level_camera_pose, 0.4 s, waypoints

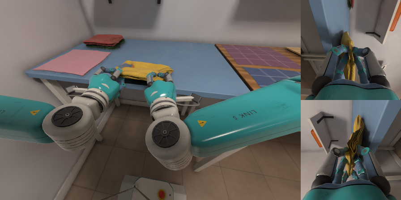R 22 185 278, -5 6 100, -70 71 -8, 7, tips 0 -10 124, 11 0 124, 0 10 124, -11 0 125. L -116 184 306, 12 6 99, -70 -70 13, 8, tips 0 10 124, 13 0 124, 0 -11 123, -10 0 124. Base. Head 9 46. Camera 1031, 0 72 70, 100 0 0
R506546320495506600430571492007t500500500i500500500m500500500r500500500 L471546326512506599430430513008t500500500i500500500m500500500r500500500 B500500500 E500500

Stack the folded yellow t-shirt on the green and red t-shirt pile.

R509523338495506600430571492000t500527480i465500471m500463469r536500469 L474523345512506599430430513001t500474481i466500472m500535472r535500471
